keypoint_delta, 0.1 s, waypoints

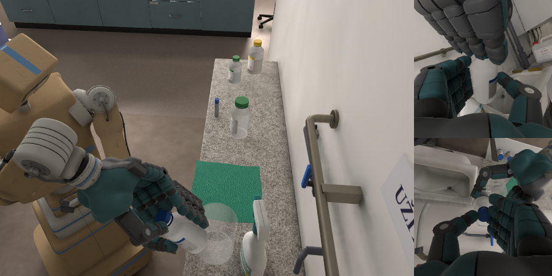R -103 567 346, 56 83 5, -9 1 100, 22, tips 0 -25 178, 43 23 183, 14 23 183, -14 23 183, -43 23 183. L -61 639 360, 63 -29 -72, -58 43 -69, 54, tips 0 44 180, 43 -36 183, 14 -36 183, -14 -36 183, -43 -36 183. Camera 1735, 0 70 72, 100 0 0

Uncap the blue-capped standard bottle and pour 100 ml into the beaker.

R500499501509492520489509481t500521492i500492498m500491497r500491497l500492498 L499500499510495509492507489t500473493i500512497m500512497r500512497l500512497
